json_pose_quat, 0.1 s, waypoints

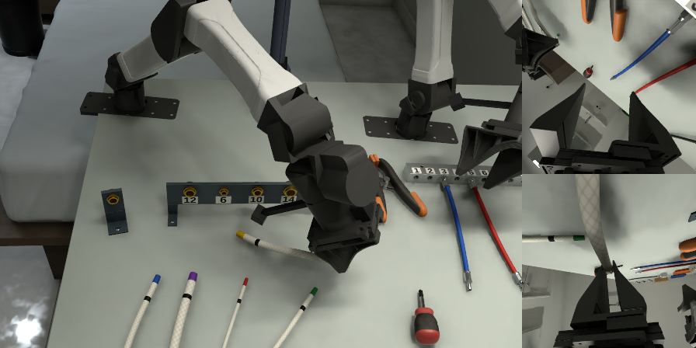R 461 110 48, 17 59 -79, -97 26 -2, 13. L 308 336 112, 62 -30 -72, -18 84 -51, 75. Camera 934 -47 692, -71 3 -70, -4 100 8
{"right": {"position": [0.461, 0.110, 0.048], "rotation": [0.263, -0.579, 0.748, 0.191], "gripper": 0.013}, "left": {"position": [0.308, 0.336, 0.112], "rotation": [0.299, -0.174, 0.911, -0.224], "gripper": 0.075}}

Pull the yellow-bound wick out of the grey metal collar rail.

{"right": {"position": [0.466, 0.120, 0.028], "gripper": 0.003}}
